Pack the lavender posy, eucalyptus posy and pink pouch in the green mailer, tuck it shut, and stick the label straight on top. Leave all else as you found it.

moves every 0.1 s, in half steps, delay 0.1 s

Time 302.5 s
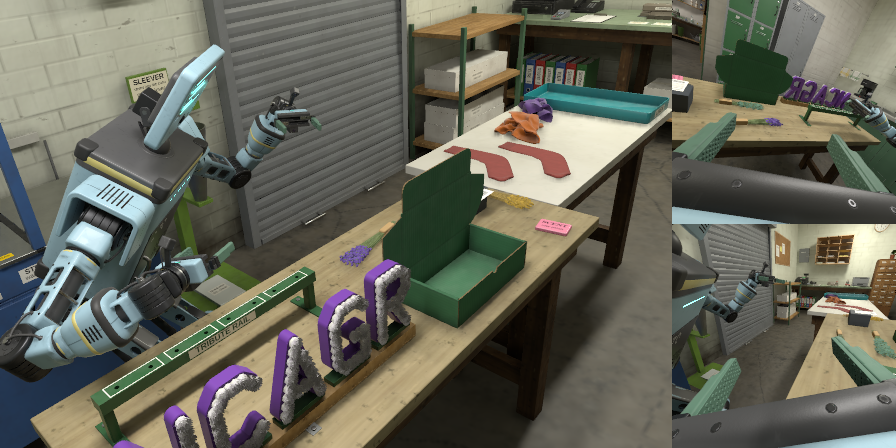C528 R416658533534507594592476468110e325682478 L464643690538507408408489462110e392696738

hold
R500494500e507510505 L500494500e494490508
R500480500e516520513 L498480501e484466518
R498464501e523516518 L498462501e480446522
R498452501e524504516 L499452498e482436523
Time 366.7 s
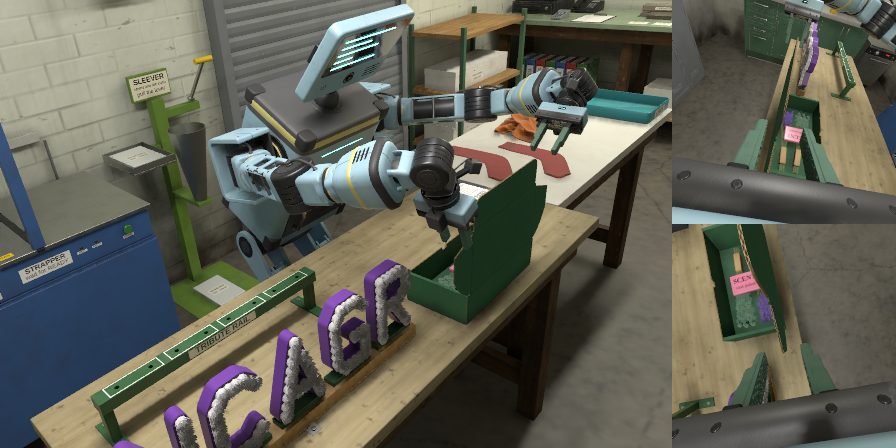C528 R551643495527591531574501432040e473615517 L616627567442550436426500567040e600624659

R501500502 L503500500500500500500
hold
hold
R504518505 L491510489
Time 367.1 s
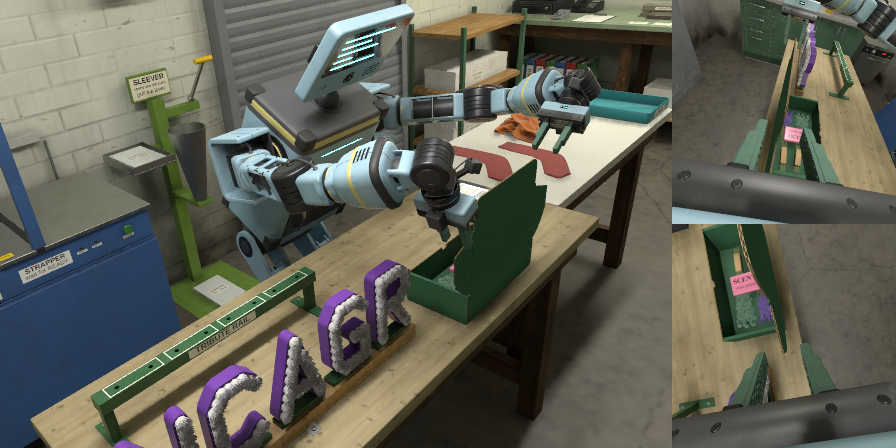C528 R551643496527591531574501432040e473615517 L617626567441550436426500568040e598623656

R509540514 L477522475
R511556519 L466532466
R515560521 L462534461
R514556520 L466532466
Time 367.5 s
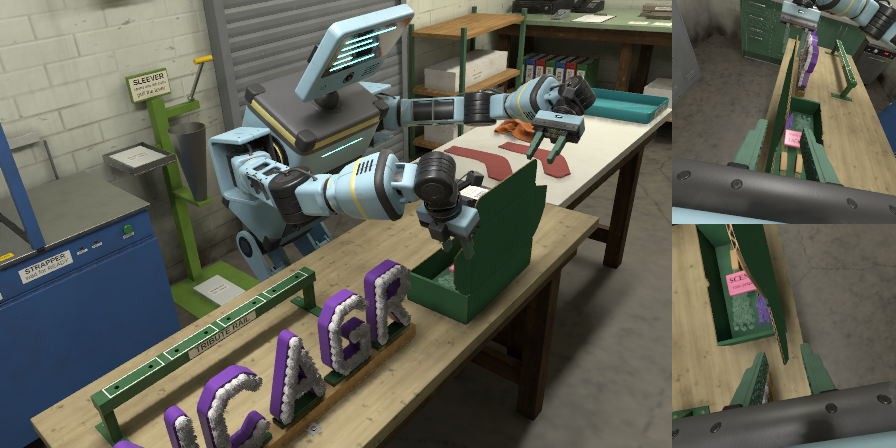C528 R553653499527591531574501432040e471620515 L611632562441550436426500568040e599626656

R513546515 L474524472
R508528509 L483514483
hold
R500500500 L500500500
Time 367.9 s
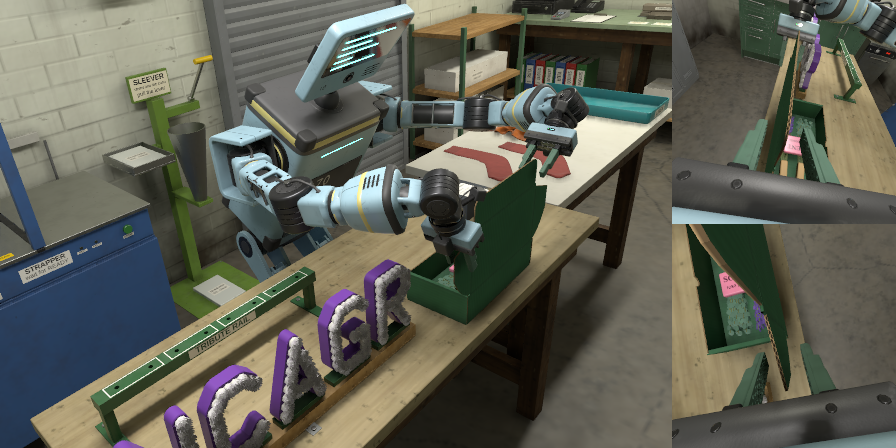C528 R555661502527591531574501432040e471625515 L606636556441550436426500568040e598630654

R500500500500500500460 L501500502500500500460
hold
R500500500 L500500500
hold
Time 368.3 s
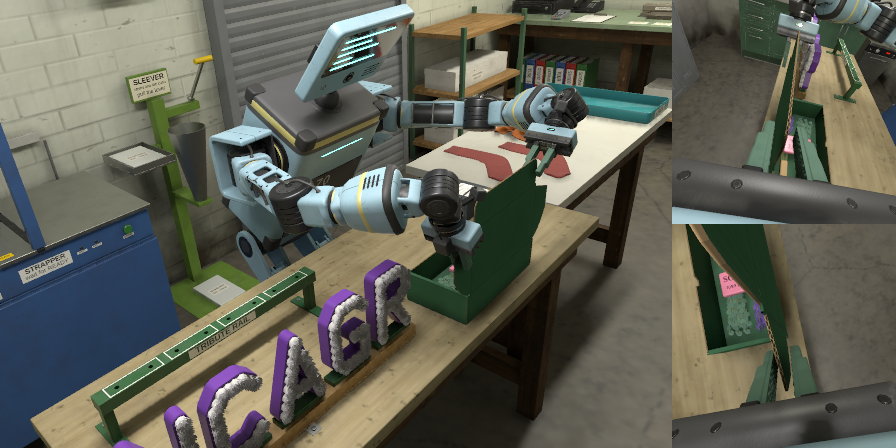C528 R555661502527591531574501432010e471625514 L606636556441550436426500568016e598630654

hold
hold
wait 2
L497500503492498491500
L492502506482498481500
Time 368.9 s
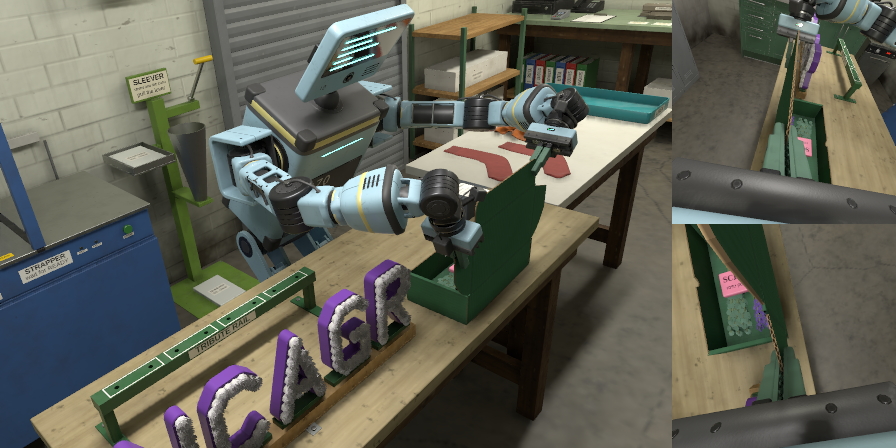C528 R555661502527591531574501432002e471625514 L606636556442550436426500568002e598630654

L492502509478498477500e515516555
L491502508475500474500e512514552
L491504508474500472500
L489504509474500472500
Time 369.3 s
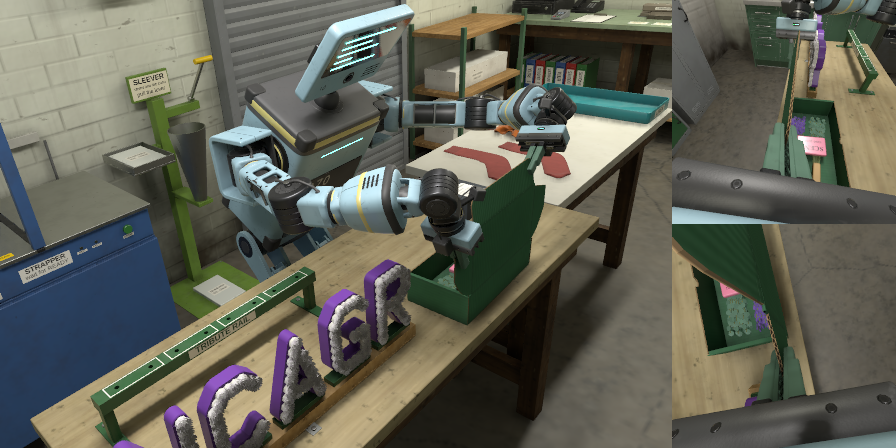C528 R555661502528591530574500432002e470625514 L605636558450549428428523565002e601633665

L492506509474500472500
L491508508474500472500
L492508506473500471500
L492510506473500471500
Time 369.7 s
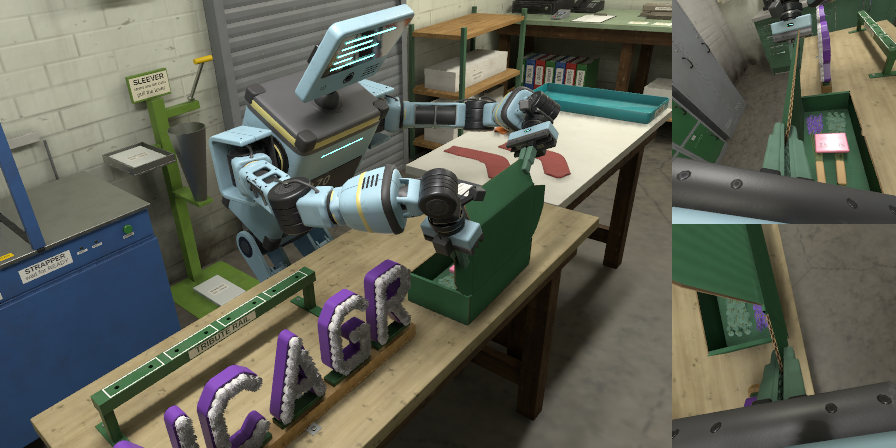C528 R555661502528591530574499432002e470625514 L602637560460544419435549558002e603638674

L494510508474500472500
L494512508474500472500
L494512505474500472500
L494512505474500472500
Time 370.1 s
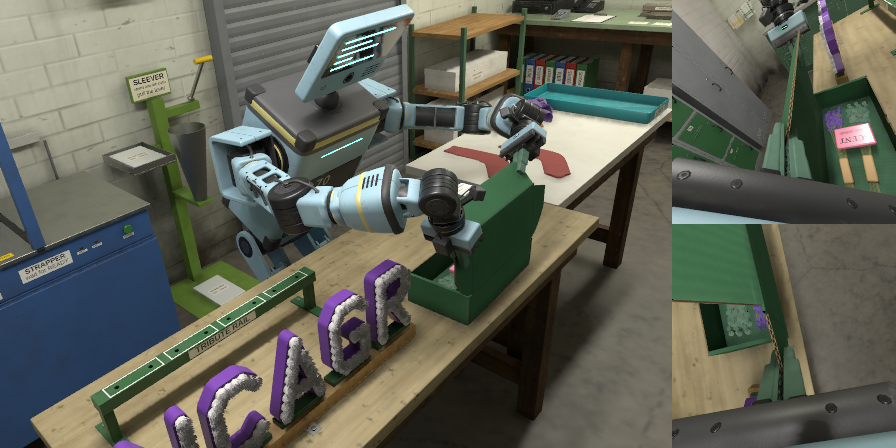C528 R555661502528591530574500432002e470625514 L601639561469535412448572546002e603643682

L495514504475500474500
L497514505475500474500
L498514504474500472500e492528522
L498516504474500472500
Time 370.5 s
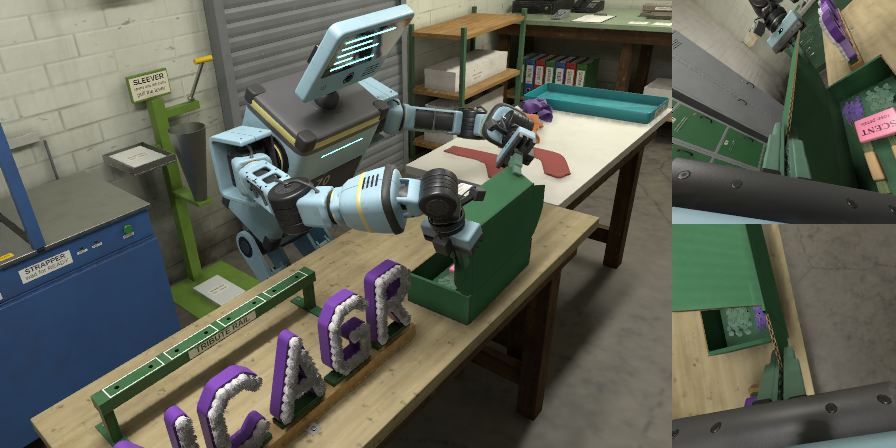C528 R555661502528591530574500432002e470625514 L599641563475523406465589531002e601649688

L498516501475500474500
L498516501475500474500
L500516500475500474500
L501516502475500474500
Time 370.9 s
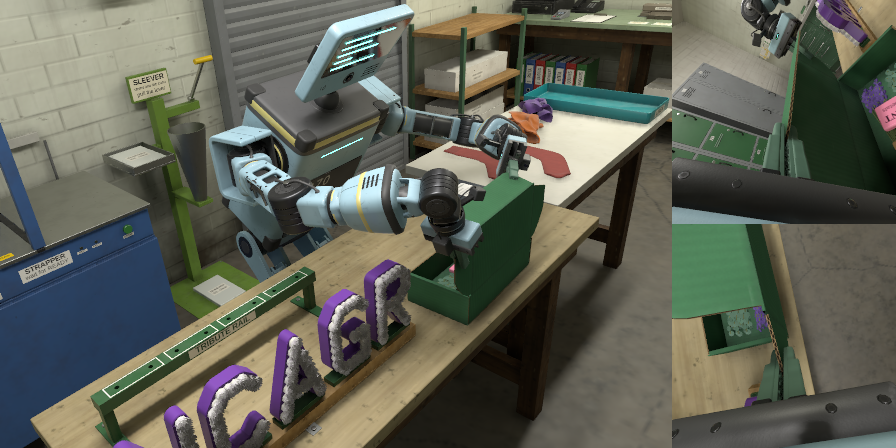C528 R555661502528591530574500432002e470625514 L599643563478512403483597515002e599657691

L501516502475500474500
R500500500 L502516499475500474500
L502514499478500477500
L502510499483500483540
